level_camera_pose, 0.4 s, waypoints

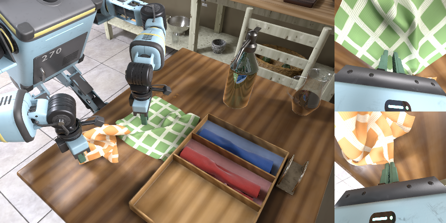R -276 660 452, -1 100 -1, 62 0 -78, 2. L -86 673 629, 1 100 0, -12 0 -99, 14. Base. Camera 1446, 0 71 71, 100 0 0
R431665363499600499562500422002 L479668407501600500488500401014 B500500500

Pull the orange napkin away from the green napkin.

R428662359499600499562500422000 L478669407501600500488500401014
